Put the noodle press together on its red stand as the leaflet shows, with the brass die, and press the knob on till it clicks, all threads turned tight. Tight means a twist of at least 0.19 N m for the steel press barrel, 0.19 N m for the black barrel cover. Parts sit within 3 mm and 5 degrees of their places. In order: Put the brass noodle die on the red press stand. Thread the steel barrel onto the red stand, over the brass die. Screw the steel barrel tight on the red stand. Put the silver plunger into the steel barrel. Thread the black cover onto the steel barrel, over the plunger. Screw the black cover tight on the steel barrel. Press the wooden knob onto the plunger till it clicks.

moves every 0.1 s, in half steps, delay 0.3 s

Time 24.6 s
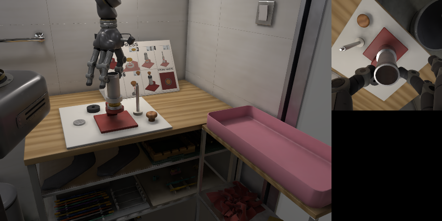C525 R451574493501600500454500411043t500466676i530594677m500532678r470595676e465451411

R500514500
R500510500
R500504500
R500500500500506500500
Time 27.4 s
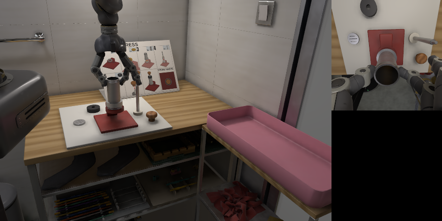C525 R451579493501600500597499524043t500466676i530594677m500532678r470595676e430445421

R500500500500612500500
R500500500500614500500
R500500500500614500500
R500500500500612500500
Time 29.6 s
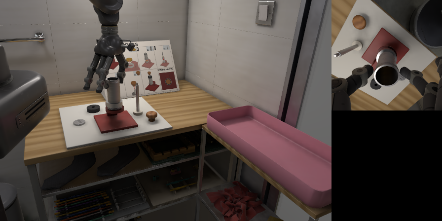C525 R451579493500600499448499415057t500459676i530609668m500539678r470609669e404453428

R501498497503434501500i500503497r500504496
R503496498501408502500
R502498499500394500500i500502498
R500500500500390500500i500504497r500501499
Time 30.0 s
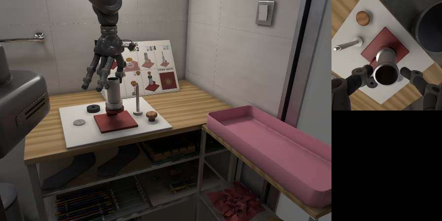C525 R451579493501600500465500406057t500459676i530623659m500539678r470623659e405452427

R498500501500388500500
R501500502500386500500i500502498
R503500501500388500500e550488489
R500498500498388501500
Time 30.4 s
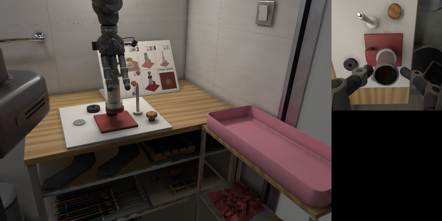C525 R451579492500600500545500411057t500459676i530624658m500539678r470624657e414448425

R500498500498388501500
R500500500500388500500
R500500500500388500500
R500500500498388501500
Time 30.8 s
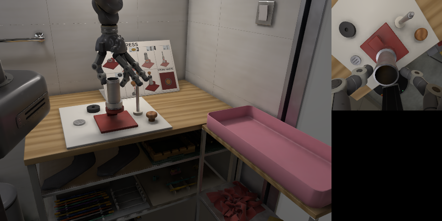C525 R451579493500600500599500489057t500459676i530625657m500539678r470624657e427445422

R500500500498388501500
R500500500500388500500
R497500499501388502500
R499500498498392501500
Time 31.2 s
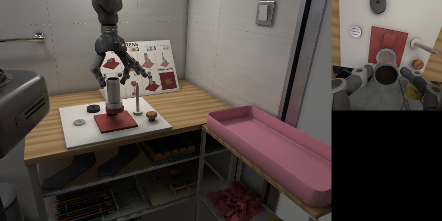C525 R451579493501600500571500570057t500459676i530625657m500539678r470624657e435445420

R500500500498394501500
R498500501500394500500e542506492
R500500500500392500500
R502500499500392500500
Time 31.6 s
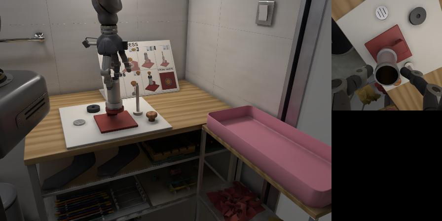C525 R451579493500600500494500600057t500459676i530625657m500539678r470624657e443446418

R500500500500394500500
R499500498498394501500
R499500498498394501500
R500502500500396500500
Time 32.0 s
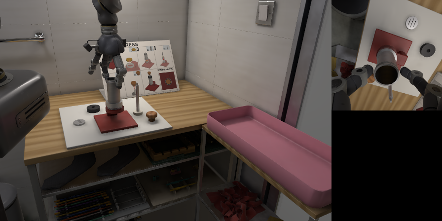C525 R451579493501600500428500569057t500459676i530625657m500539678r470624657e450447417

R500500500500396500500
R500500500500398500500
R500500500500398500500
R499500498500402500500e543522489
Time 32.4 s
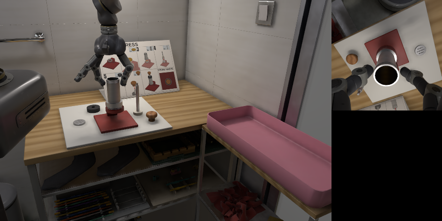C525 R451579493500600500400500494057t500459676i530625657m500539678r470624657e457449415

R500500500500410500500
R502500499500428500500e529518493
R500500500500464500500
R500500500500490500500
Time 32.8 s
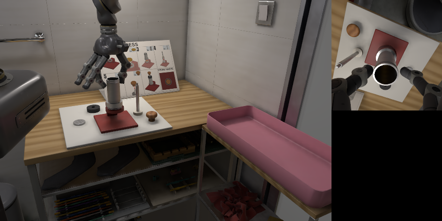C525 R451579492500600500433500425057t500459676i530625657m500539678r470624657e465452413

hold
R500500500
Rt500505500m500495500
hold
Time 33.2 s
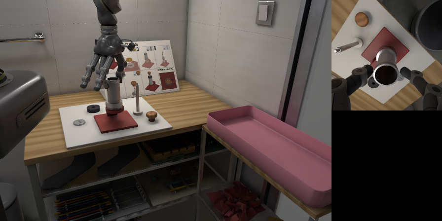C525 R451579492500600500455500411057t500459676i530625657m500539678r470624657e469455412

Rt500505500m500495500
Rt500505500m500495500
Rt500499500m500495500
Rt500501500m500498500
Rt500510498i500496504m500486496r500496503
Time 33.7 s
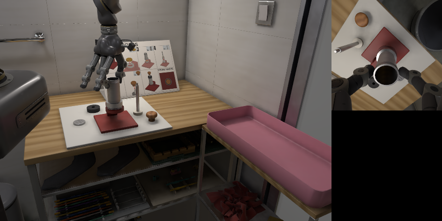C525 R451579492500600500454500411048t500463676i530625657m500534678r470624657e469455412

Rt500519495i500493506m500474491r500494505
Rt500523493i500493506m500468488r500492506
Ri500492506r500492506
R500498500500510500500t500522493i500492506m500468488r500492506
R500498500500542500500i500492506r500492505
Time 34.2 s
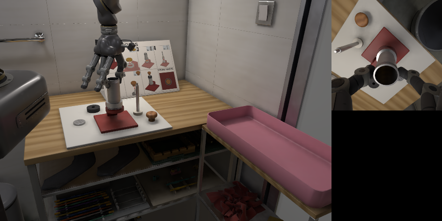C525 R451579492500600500454500411044t500465676i530619662m500532678r470619661e469455412

R499500498500572500500i500492505r500492505e474484507
R499500498500590500500i500492505r500492505e459476510
R499498498500600500500i500493504r500493504
R500498500500604500500i500492504r500493504
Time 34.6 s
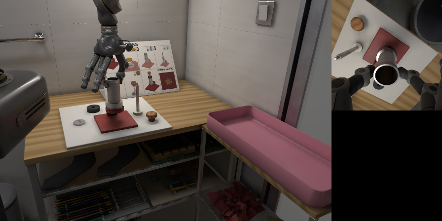C525 R451579493500600500435500424043t500465675i530611668m500532678r470610667e468454413

R500498500500602500500r500493504
R500498500500602500500i500494503
R500500500500604500500i500494503r500494503
R500498500500604500500
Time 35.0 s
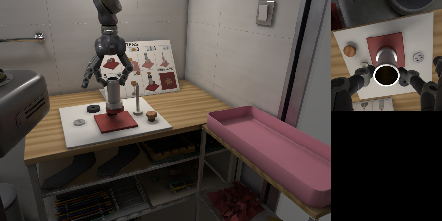C525 R451579493500600500400500491043t500465675i530601673m500532678r470601672e460450415

R500498500500606500500
R500500500500608500500
R500498500499606498500
R500498500499606498500
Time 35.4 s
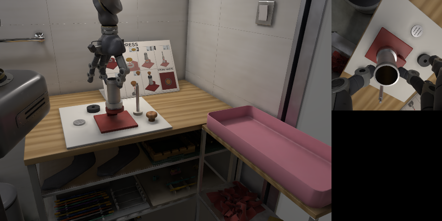C525 R451579493500600500425500566043t500465675i530595676m500532678r470595676e453448416

R500500500502608499500
R502498499502610499500
R502498499500610500500e470498505
R500500500500612500500
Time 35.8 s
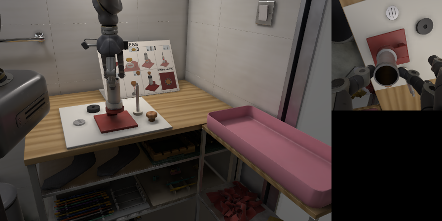C525 R451579493500600500499500600043t500465675i530595677m500532678r470595676e444446418

R501498497500614500500
R501498497500612500500
R499500498500612500500
R501498497500614500500
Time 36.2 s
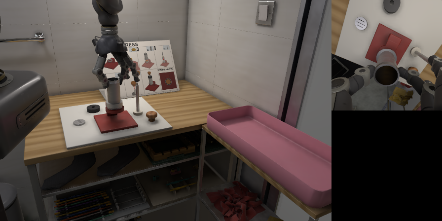C525 R451580493500600500576500565043t500465675i530595677m500532678r470595676e437445420

R501498497500612500500
R499500498500612500500
R499500498500614500500
R499498498499612498500e460508509
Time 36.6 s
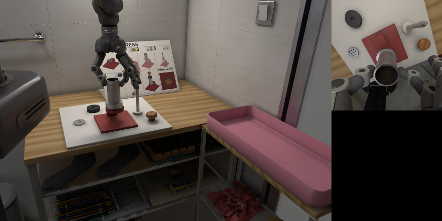C525 R451580493500600500599500483043t500465675i530595677m500532678r470595676e428446422

R499498498499612498500
R499500498500614500500
R499498498502612499500
R499498498500606500500
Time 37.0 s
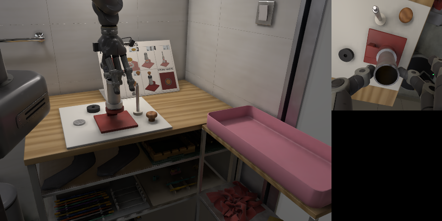C525 R451580493500600500539500408043t500465675i530595677m500532678r470595676e416448425

R499498498500594500500
R499498498500570500500
R499498498500534500500
hold
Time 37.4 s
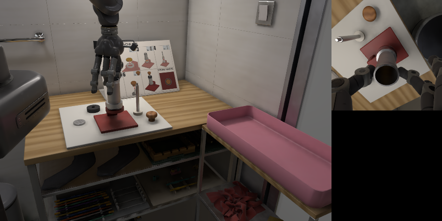C525 R451580493500600500467500405043t500465675i530595677m500532678r470595676e408451426

hold
Rt500519495m500472491
Rt500508498m500488497
Rt500499500m500501500
Rt500498500m500502500
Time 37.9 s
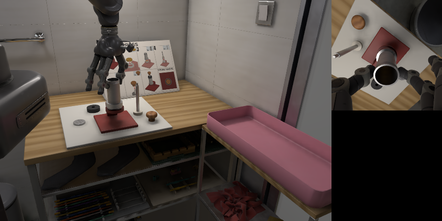C525 R451580492500600500446500416045t500464676i530595677m500532678r470595676e404453427

Rt500498500m500503500
Rt500497500m500503500
Rt500496500i500512493m500505500r500512494
Rt500495500i500519490r500517491
Rt500498500i500520488r500517490
Ri500515489r500516489
Ri500506495r500513491
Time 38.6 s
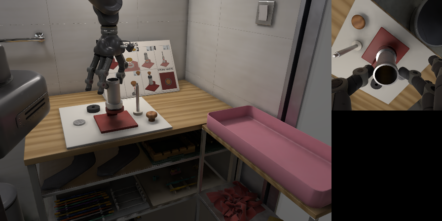C525 R451580492500600500446500416053t500460676i530597675m500536678r470597675e404453427

R502500499500474500500i500506495r500510492
R502500499500438500500
R502500499500412500500i500506495
R502500499500396500500r500502499e547480489
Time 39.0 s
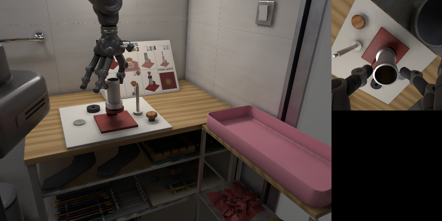C525 R451580492500600500449500414057t500458676i530615665m500539678r470621660e405452427

R501498502500388500500
R501498502500386500500i500505496
R500500500500388500500i500505496
R500500500500388500500i500505496
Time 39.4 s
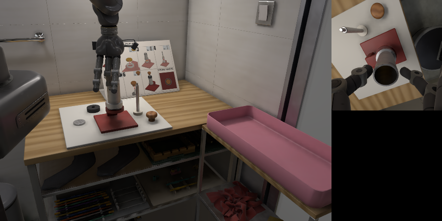C525 R451580492500600500518500402057t500458676i530618663m500539678r470625657e414448425

R500500500500388500500i500504496
R501500502498388501500
R500500500498388501500i500503497
R500500500500388500500i500505496
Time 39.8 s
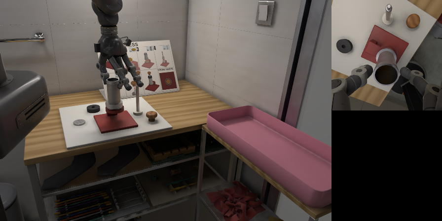C525 R451580492501600500582500443057t500458676i530622659m500539678r470625657e421447423

R499500498500388500500e548496490
R500498500498386501500i500502498
R501498502498388501500
R500500500499388503500
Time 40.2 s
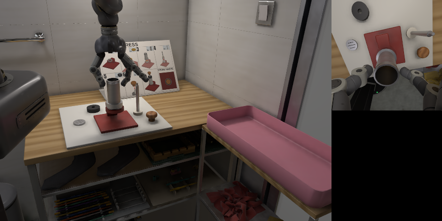C525 R451580493501600500596499527057t500458676i530622659m500539678r470625657e430445421

R497500499501390502500
R500500500500392500500
R499502498500392500500
R500502500500394500500
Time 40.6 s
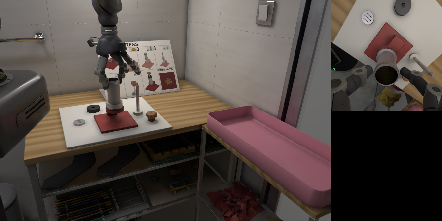C525 R451580493500600500540500592057t500458676i530625657m500539678r470625657e440445419

R502500499500394500500
R500498500500392500500
R499500498500394500500
R499500498499396498500
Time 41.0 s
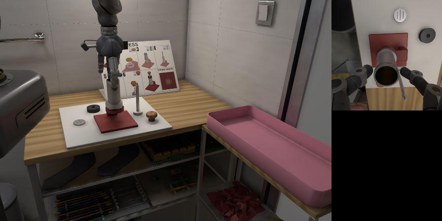C525 R451580493500600500448500586057t500458676i530625657m500539678r470625657e450447417

R500500500499398498500
R500500500498398501500
R500500500498398501500
R502500499500398500500
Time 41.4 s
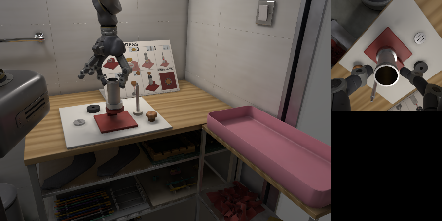C525 R451580492500600500404500529057t500458676i530625657m500539678r470625657e455448416

R500500500500400500500e547524489
R500500500500408500500
R503502501500420500500e531518492
R499500498500452500500
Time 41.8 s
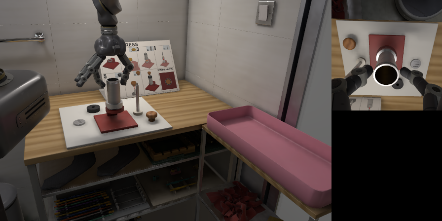C525 R451580492501600500418500443057t500458676i530625657m500539678r470625657e465453413

R499500498500484500500
hold
hold
Rt500503500m500497500
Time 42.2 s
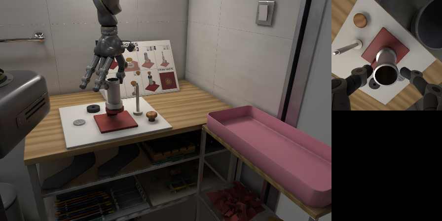C525 R451580492500600500454500411057t500458676i530625657m500539678r470625657e469455412

Rt500505500m500495500
hold
Rt500505500m500495500
Rt500500501m500495500
Rt500499500m500495500
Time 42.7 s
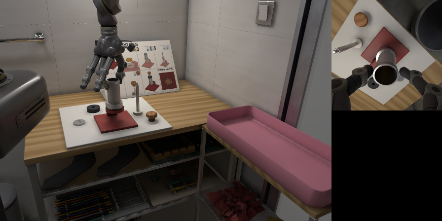C525 R451580492500600500454500411053t500460676i530625657m500537678r470625657e469455412

Rt500504499m500495499
Rt500513497i500495504m500484496r500496504
Rt500521494i500493506m500473490r500493506
Rt500523493i500492506m500469488r500493506
Rt500523493i500492506m500468488r500492506
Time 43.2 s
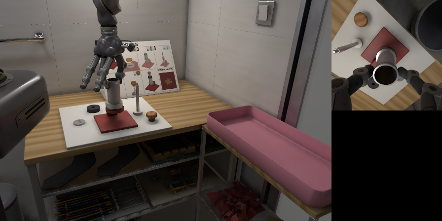C525 R451580492500600500454500411047t500462676i530625657m500532678r470625657e469455412

Ri500492506r500492506
R500498500500504500500i500492505r500492506
R500498500500532500500i500492505r500492505
R498498501500564500500i500492505r500492505
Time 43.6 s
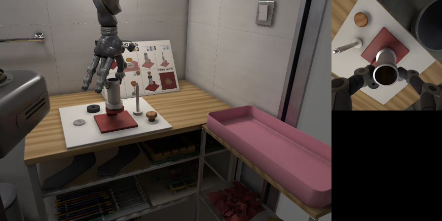C525 R451580492500600500454500411043t500464675i530616664m500531678r470617664e469455412

R498500501500586500500i500492505r500494504e462478508
R500500500500598500500i500492505r500493504
R500498500500602500500i500493504r500496502
R500498500500604500500
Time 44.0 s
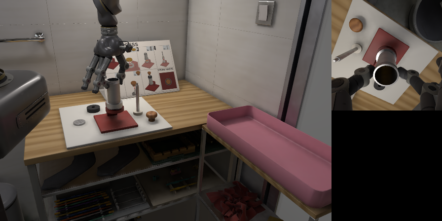C525 R451580492500600500427500432043t500465675i530605671m500531678r470606671e464453414

R500498500502604499500r500498501
R500500500502604499500
R500498500500604500500r500497501
R500498500498604501500
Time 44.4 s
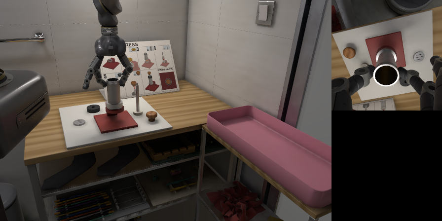C525 R451580493500600500400500495043t500465675i530598675m500531678r470601674e459450415

R502500499500606500500
R502500499499608498500i500499500r500497501
R502498499499608498500
R502498499500608500500
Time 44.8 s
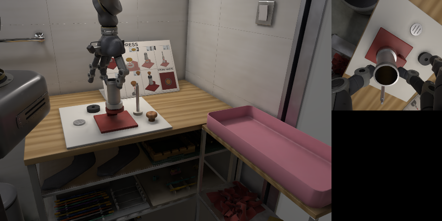C525 R451580493500600500435500576043t500465675i530597676m500531678r470598675e450447417

R501500497500608500500i500499500
R501500497500610500500
R501500497500612500500e467496507
R501498497500614500500
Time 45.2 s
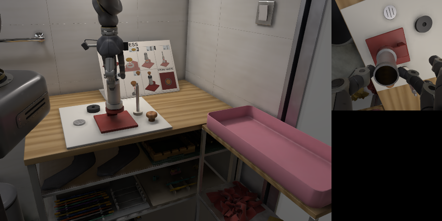C525 R451580493500600500504500600043t500465675i530596676m500531678r470595676e443446419

R501498497500612500500
R501500497499612498500
R499500498500614500500
R499500498500614500500
